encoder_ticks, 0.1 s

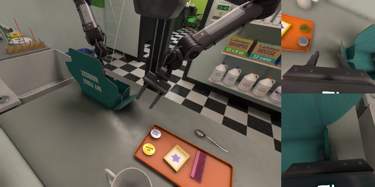R joints 63 31 -106 86 -32 -46 127, 535 -110 21, 54 -2 -84, 1 -100 3, 12. L joints 74 63 -115 105 -14 -25 118, 521 239 93, 58 -19 -79, 0 -97 23, 60. Torso joints 932. Base. Camera 914 422 475, -69 -37 -62, -53 84 9
2763,2399,842,3032,1689,1523,3491,12,2889,2765,743,3244,1885,1760,3389,60,932,0,0,2048

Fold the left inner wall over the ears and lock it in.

2752,2376,818,3002,1736,1505,3479,12,2906,2741,774,3278,1819,1713,3436,60,931,0,0,2048
